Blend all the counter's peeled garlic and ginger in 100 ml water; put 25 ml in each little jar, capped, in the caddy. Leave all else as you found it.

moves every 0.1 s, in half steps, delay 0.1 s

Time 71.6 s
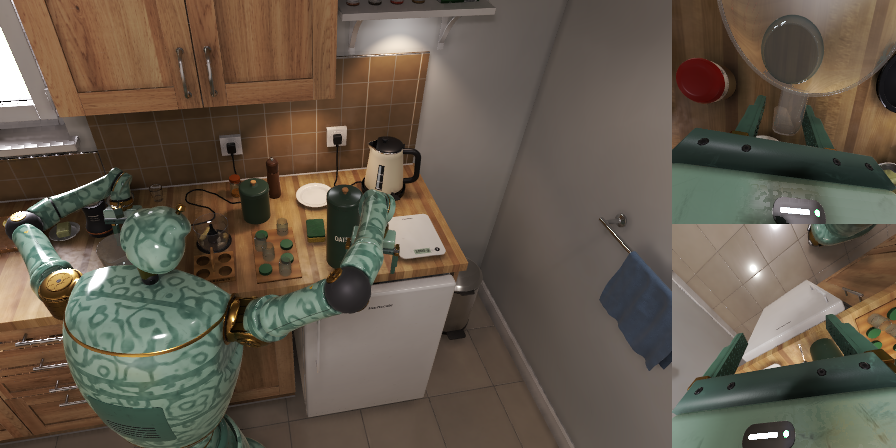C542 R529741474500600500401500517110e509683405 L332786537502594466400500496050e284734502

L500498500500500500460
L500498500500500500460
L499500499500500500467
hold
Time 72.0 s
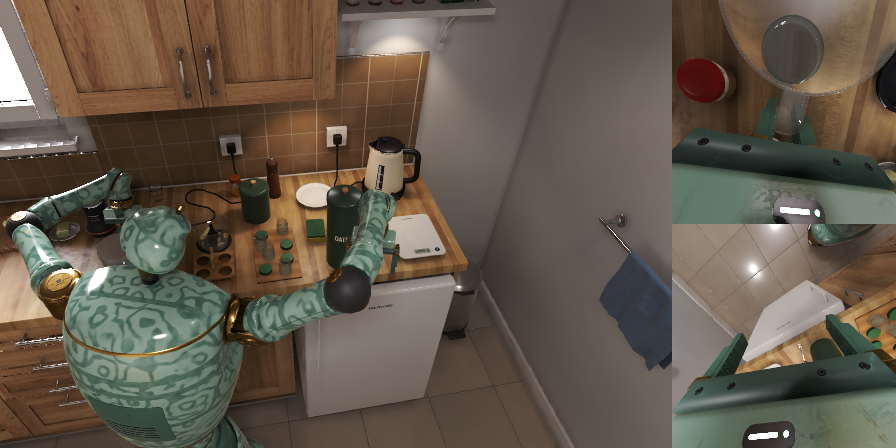C542 R529741474500600500401500517110e509683405 L332786538501594466400500496022e284734502

hold
hold
hold
hold
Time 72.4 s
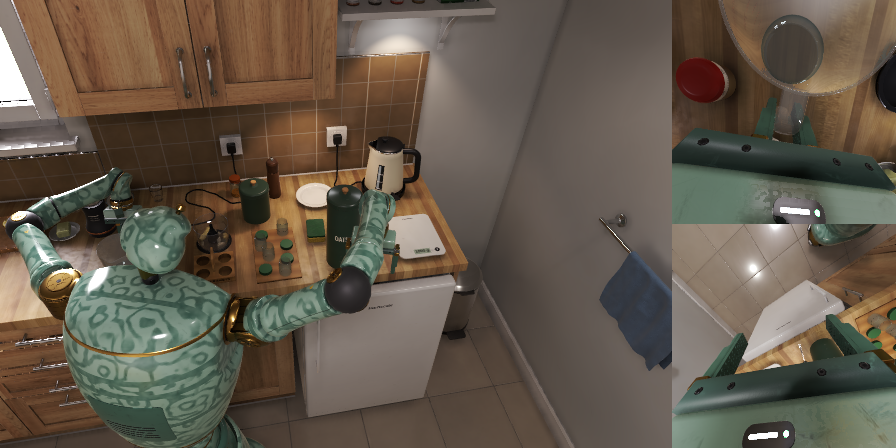C542 R529741474500600500401500517110e509683405 L332786538501594466400500496022e284734502

L499496499
L500466497501500501500
L503430497503496503500
L514412492508490509500
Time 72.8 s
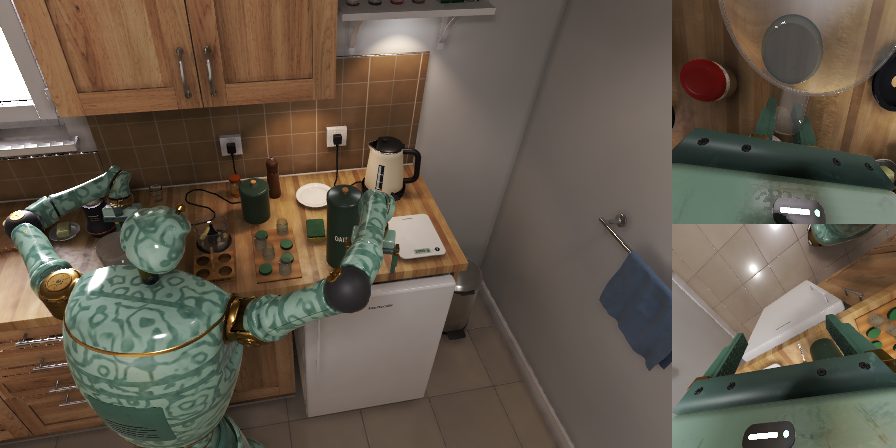C542 R529741474500600500401500517110e509683405 L332779537501595468400499495022e284730502

L524410485513484513500
L531414481515480516500
L536416479515480516500
L536416479517480514500
